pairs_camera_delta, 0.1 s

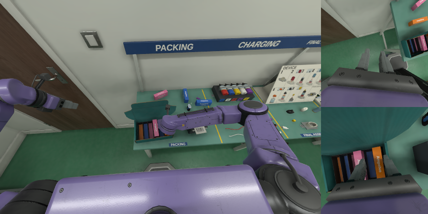R 25 99 701, -7 8 99, 99 -12 8, 52. L -442 -11 531, 15 16 98, 93 31 -20, 30. Base. Camera 742, 0 -55 -84

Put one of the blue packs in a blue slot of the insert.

R: position x=+69 y=-25 z=-5 rotation rx=+0.0 ry=+0.7 rz=+0.5 | L: position x=+0 y=+0 z=+0 rotation rx=+0.0 ry=-0.1 rz=+0.0 | base forward=+0 left=+0 turn_left=+0.0
